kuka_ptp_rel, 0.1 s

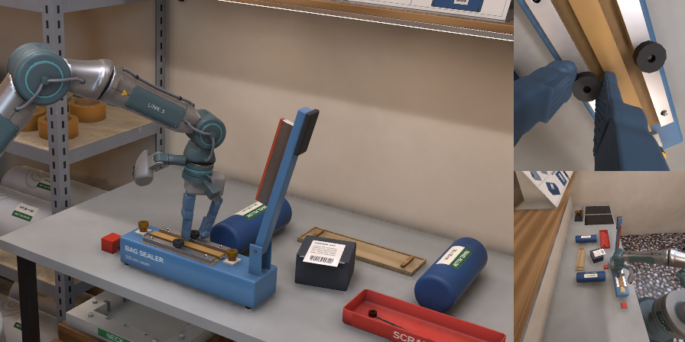R joints 46 32 86 1 68 -81, 431 -409 94, -7 10 -99, -55 82 12, 22. Torso joints 19. Base. Camera -1101 -1032 854, 90 28 -34, 31 -95 4

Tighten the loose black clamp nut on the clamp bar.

PTP_REL {A1 0.31, A2 -0.36, A3 0.62, A4 1.36, A5 -1.05, A6 11.71}
GRIP(0.4)
